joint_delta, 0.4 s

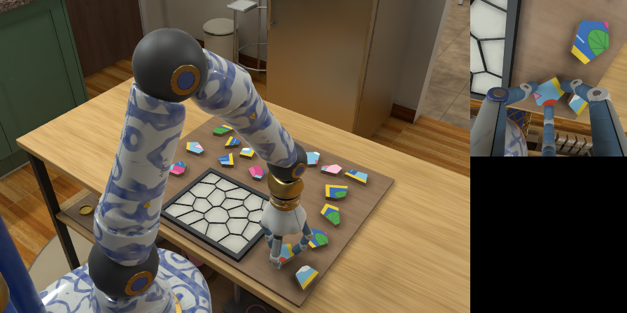R joints 16 15 -5 132 0 33 83, 358 -131 41, 0 -1 -100, -23 -97 1, 44, tips 0 -28 146, 26 15 146, -26 16 146. Torso joints 505. Base. Camera -217 -460 828, 62 48 -62, 61 -80 -2

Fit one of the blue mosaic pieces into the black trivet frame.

R434498552451468545483485t500508497i489494496m510494496 B500500500
